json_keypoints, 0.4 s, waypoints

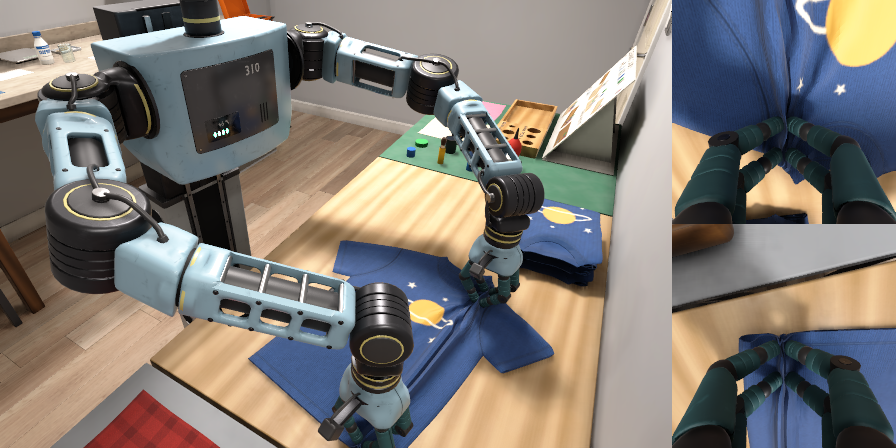R 571 -187 14, 0 0 -100, -100 4 0, 1, tips 18 -10 129, 19 8 128, -19 8 129, -19 -8 129. L 580 163 14, 0 0 -100, -100 4 0, 0, tips 18 9 129, 19 -7 128, -19 -8 129, -19 9 129. Base. Camera 728 -447 584, -52 62 -58, 76 65 0
{"right": {"points": [570.4, -186.9, 134.4, 581.3, -187.2, 14.4, 559.8, -186.4, 14.3], "thumb": [18.4, -10.0, 129.2], "index": [18.6, 7.6, 128.4], "middle": [-18.6, 7.7, 128.8], "ring": [-18.6, -8.4, 129.1]}, "left": {"points": [580.0, 163.9, 134.0, 570.3, 163.8, 14.0, 590.3, 163.0, 14.0], "thumb": [18.5, 8.8, 128.6], "index": [18.6, -6.9, 128.3], "middle": [-18.6, -7.7, 128.7], "ring": [-18.6, 8.7, 128.7]}, "base": [0.0, 0.0, 0.000]}

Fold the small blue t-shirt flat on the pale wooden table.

{"right": {"points": [573.1, -187.1, 149.1, 582.7, -187.7, 29.1, 562.7, -186.9, 29.1], "thumb": [18.5, 13.8, 115.3], "index": [18.6, -25.2, 104.4], "middle": [-18.6, -26.1, 103.8], "ring": [-18.6, 25.6, 103.1]}, "left": {"points": [582.7, 162.8, 148.7, 572.9, 163.5, 28.7, 592.9, 162.7, 28.7], "thumb": [18.5, -13.1, 115.7], "index": [18.6, 25.9, 104.4], "middle": [-18.6, 25.3, 103.8], "ring": [-18.6, -25.3, 103.7]}, "base": [0.2, 0.0, 0.000]}
